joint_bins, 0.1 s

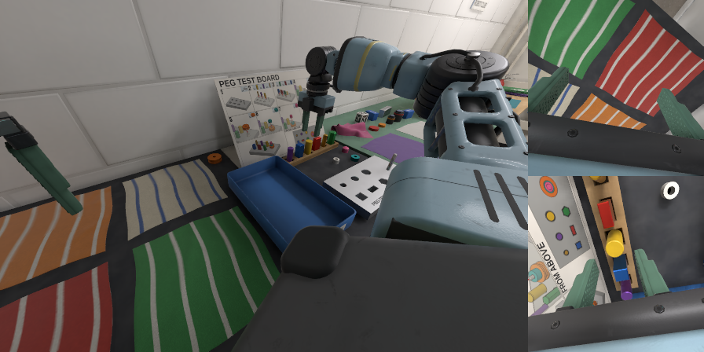R joints 27 109 5 74 109 -92 -84, 419 -665 108, 0 -1 -100, -95 32 0, 46. L joints 155 11 -82 88 120 -103 82, 432 -2 239, 0 0 -100, 0 100 0, 110. Torso joints 293. Base. Head -54 37. Camera 199 -71 368, 46 -65 -60, -81 -58 0

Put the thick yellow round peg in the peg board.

128 128 128 128 128 128 128 106 128 128 128 128 128 128 128 255 128 128 128 128 128 128
